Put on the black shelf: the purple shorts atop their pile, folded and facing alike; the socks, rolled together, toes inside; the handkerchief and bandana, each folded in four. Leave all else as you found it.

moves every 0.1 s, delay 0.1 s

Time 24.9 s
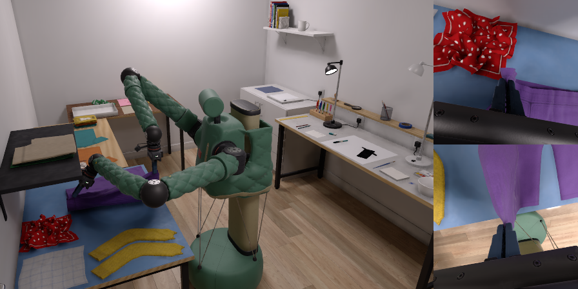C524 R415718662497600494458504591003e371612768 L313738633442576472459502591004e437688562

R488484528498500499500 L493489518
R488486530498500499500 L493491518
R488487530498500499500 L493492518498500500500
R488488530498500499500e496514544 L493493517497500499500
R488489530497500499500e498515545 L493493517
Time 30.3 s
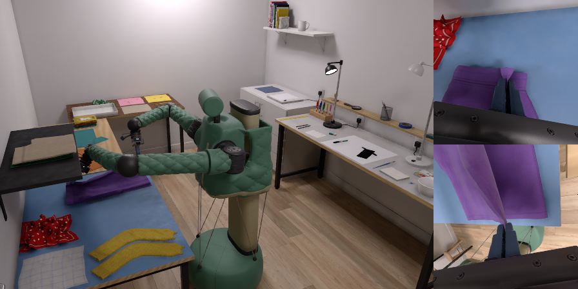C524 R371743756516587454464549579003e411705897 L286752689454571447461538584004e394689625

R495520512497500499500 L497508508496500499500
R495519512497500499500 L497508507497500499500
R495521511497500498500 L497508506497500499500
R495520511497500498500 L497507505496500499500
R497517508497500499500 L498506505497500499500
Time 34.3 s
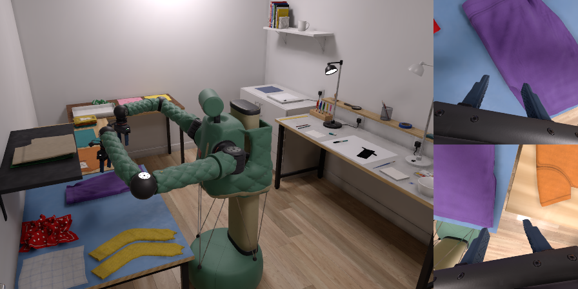C524 R344723769498600497420500560061e393689885 L343724680484599503531503595058e423688575

R489489494501489500500 L521494487498515495500
R489490494501489500500 L520494486498515495500
R489491494501488500500 L519495486498515495500
R488492494500488500500 L518496487498515495500
R488493494500489500500 L517496488497514495500
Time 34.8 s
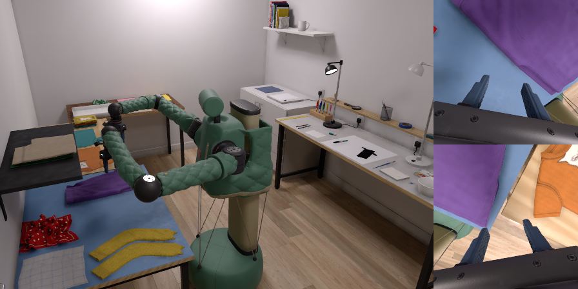C524 R338719766500600499409500541061e388683880 L354721673493600502557502582058e428688569

R490494495501491500500 L513497490498511496500
R493495496501494500500 L509498493499508497500
R497497497500497500500 L505499496499505498500
hold
L501499500500500500500
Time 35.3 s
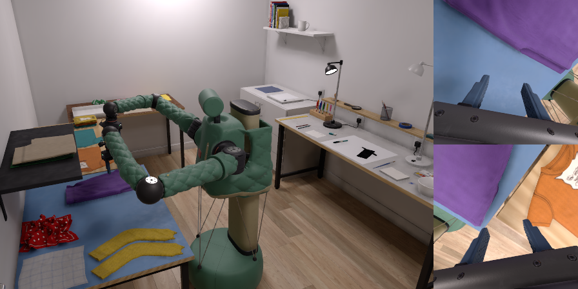C524 R333716763500600499404501527061e385681877 L360721668500600500571500570058e431688567

R502498500
R501498499500499500500 L501499499500500500503
R499500494500497500500 L499499502500501500500
R497503488501495500500 L497500506500503500504
R494506481501491500500 L493503510500504500500
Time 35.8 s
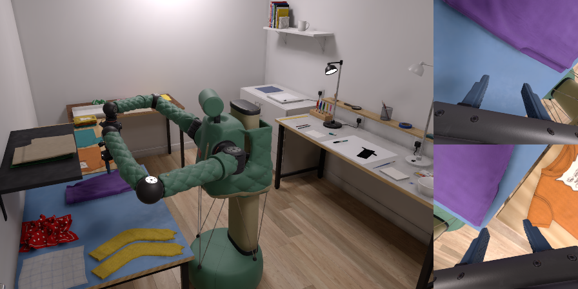C524 R332717763501600499403501525061e384680876 L359721669500600500572500569061e430689567

R492509477500488500503 L491506512500506501500e486503514
R492513476499487501500 L491509513500507501500e486505514
R492514477499488501504 L493510513500506500500e488508511
R494516479500487500500 L494513512500506500503
R494518480500487500500 L493515511500506500504
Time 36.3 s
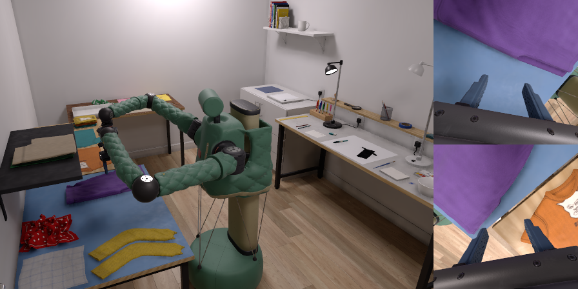C524 R328723751500600499400500505065e376677868 L354725675500600500579500562062e425690573

R495520482500487501500e485500483 L494518510501507500500
R496521483500487501503e486499483 L495519510501507501500
R497521486500488500500 L495520507500506501500
R498522488500488500500 L496520507500506500503
R499525489499487501500 L497522507500506500500
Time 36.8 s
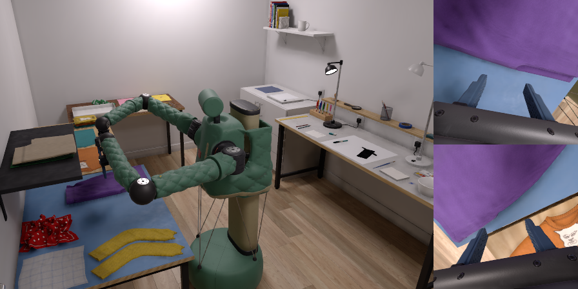C524 R325735742501600500402501481068e369677860 L350736680500600500586500552066e421696577

R500526490500487501500 L497524507500506500500
R501527492500489500500e490506489 L498525505500506501500e495514506
R502528493500491500503 L499527504500505501500
R503531495 L500530503
R503533497500498500500 L500533503
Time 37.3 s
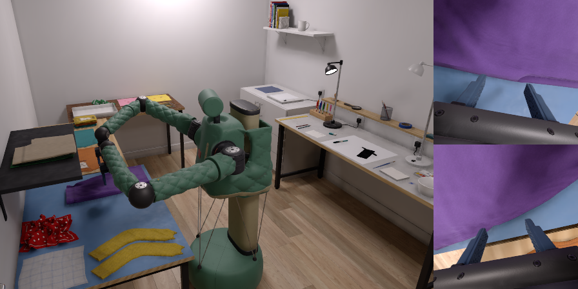C524 R324750737500600500408500460071e365680856 L348750684500600500591500542069e418703579

R502527498 L500527502
R502518498e494504493 L501520501
R501508499e496502496 L502510500
R501501500500500501497e497503497
Re497502496
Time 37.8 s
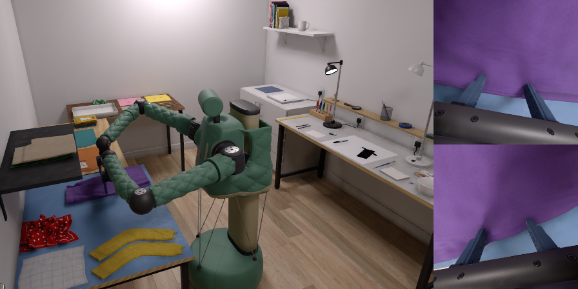C524 R325763736501600500409500458071e363684854 L348763685500600500591500542069e418710580

hold
R501499499
hold
L501498500
hold
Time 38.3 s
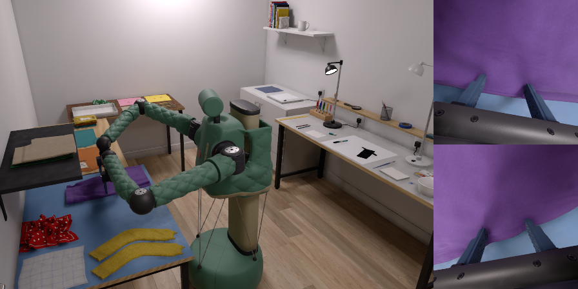C524 R325763736500600500409500458068e363684854 L348763685500600500591500542069e418711580

R501498500500500500503
hold
R501500500 L501500500
R502502499 L501502500
R501502499500500500497 L501503499
R501502500 L501503499
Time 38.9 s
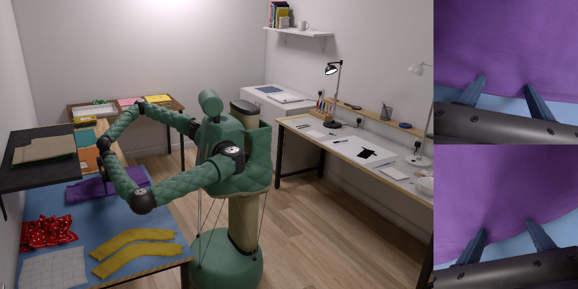C524 R325764736500600500409500458071e363684854 L348764685500600500591500542069e418711580

R501503500 L501503499
R501502500500500500490 L501503500500500500490
R501502500500500500490 L501502500500500500490
R501503500500500500497 L501502499500500500490
L501503499500500500490
